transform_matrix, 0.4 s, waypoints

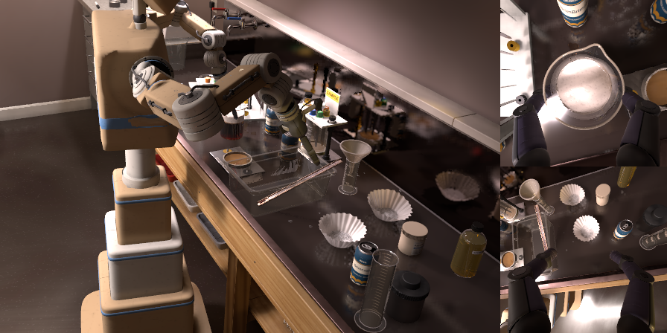R 416 -419 370, 54 17 -82, 3 -98 -18, 84, tips 0 -51 146, 0 50 146. L 409 365 126, 34 0 -94, -3 -100 -1, 87, tips 0 53 146, 0 -51 147. Base. Camera -128 -1611 1059, 26 82 -50, 96 -27 7
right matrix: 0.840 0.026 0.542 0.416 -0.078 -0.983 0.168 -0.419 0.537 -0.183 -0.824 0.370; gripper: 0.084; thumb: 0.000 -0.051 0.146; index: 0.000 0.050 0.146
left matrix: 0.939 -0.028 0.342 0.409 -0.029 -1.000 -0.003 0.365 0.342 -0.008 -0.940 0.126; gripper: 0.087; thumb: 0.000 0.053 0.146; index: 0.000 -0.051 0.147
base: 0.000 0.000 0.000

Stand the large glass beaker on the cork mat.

right matrix: 0.840 0.026 0.542 0.415 -0.078 -0.983 0.169 -0.419 0.537 -0.184 -0.823 0.370
left matrix: 0.940 0.012 0.342 0.410 0.009 -1.000 0.009 0.315 0.342 -0.006 -0.940 0.169; gripper: 0.072; thumb: 0.000 0.018 0.141; index: 0.000 0.004 0.132
